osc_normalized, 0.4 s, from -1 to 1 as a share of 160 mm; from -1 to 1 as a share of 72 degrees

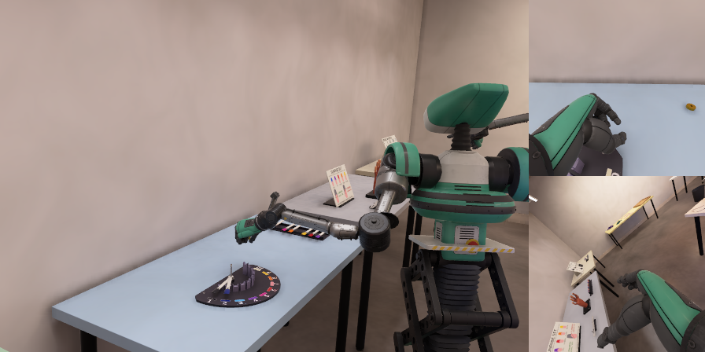R 478 -175 474, 85 40 -34, 38 -92 -12, 96, tips 15 -12 123, 21 106 124, 4 106 125, -13 107 122, -28 104 102. L 106 725 104, 56 0 -83, -12 -99 -8, 7, tips 16 -31 124, 15 -62 126, 7 -44 74, -10 -40 66, -21 -39 60. Base. Camera -1498 676 677, 98 0 -20, 0 -100 4

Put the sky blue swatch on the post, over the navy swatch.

[0.000, 0.000, 0.000, 0.000, 0.000, 0.000, -1.00, 0.000, 0.000, 0.000, 0.000, 0.000, 0.000, 0.000, 0.000, 0.000, 0.000, 0.000, 0.000, 0.000, 0.000, 0.000, 0.691, -0.149, -0.005, -0.002, -0.002, -0.055, 0.85, 0.000, 0.000, 0.000, 0.000, 0.000, 0.000, 0.000, 0.000, 0.000, 0.000, 0.000, 0.000, 0.000, 0.000, 0.000, 0.000, 0.000, 0.000]
